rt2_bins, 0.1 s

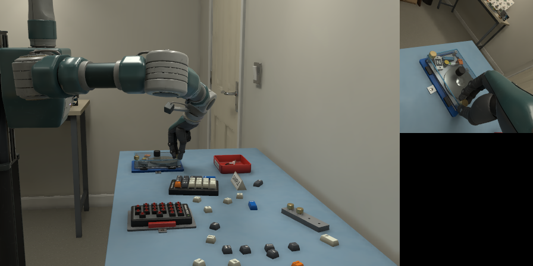R 439 63 903, 0 0 -100, -44 90 0, 6, tips 17 35 124, 24 56 125, 6 57 125, -10 43 56, -22 42 51. Base. Camera 296 -1285 1246, 15 97 -20, 99 -15 1

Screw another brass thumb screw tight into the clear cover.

0 128 128 128 128 129 131 255 128 126 129 129 130 129 128 130 129 128 128 128 128 128 128 128 128 128
